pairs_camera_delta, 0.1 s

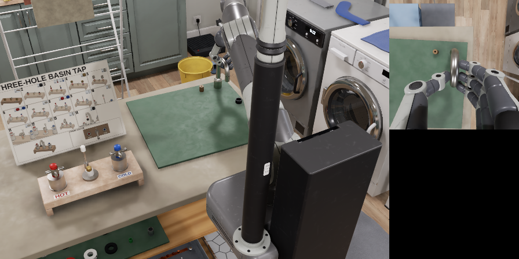R 127 -289 1812, -6 64 76, 93 -24 28, 15, tips 0 -19 174, 30 18 177, 0 19 178, -30 17 177. Base. Camera 1054, -2 -79 -61

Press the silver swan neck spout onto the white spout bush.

position x=-1 y=-14 z=-11 rotation rx=+0.0 ry=-0.4 rz=-0.3 grip=-15 thumb thumb_x=+0 thumb_y=+24 thumb_z=-12 index index_x=+0 index_y=-14 index_z=-5 middle middle_x=+0 middle_y=-14 middle_z=-5 ring ring_x=+0 ring_y=-13 ring_z=-5 | base forward=+0 left=+0 turn_left=+0.0
